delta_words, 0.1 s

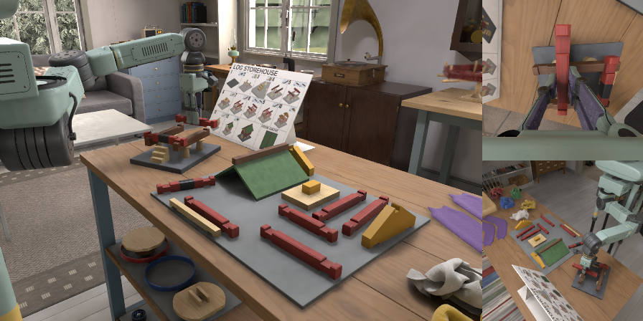R -150 320 1201, 0 100 -1, -50 -1 -87, 19. Base. Camera 1253, 0 37 93, 100 0 0

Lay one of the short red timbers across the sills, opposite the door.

R left 15 down 3 away 38 ccw 2 close 10 B500500500
